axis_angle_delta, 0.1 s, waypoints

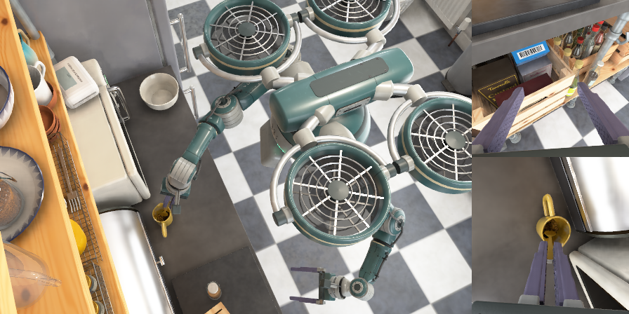R 503 5 1031, 32 -1 -95, 83 -48 29, 9. L 218 369 865, 66 -44 -61, -47 -88 13, 80. Camera 469 435 2260, -17 -37 -91, -92 40 1

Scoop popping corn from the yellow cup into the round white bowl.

right position: 0.1 -0.6 0.2; rotation: 0.99 0.01 0.13 5.5; gripper: 0.0
left position: 0.0 0.0 0.0
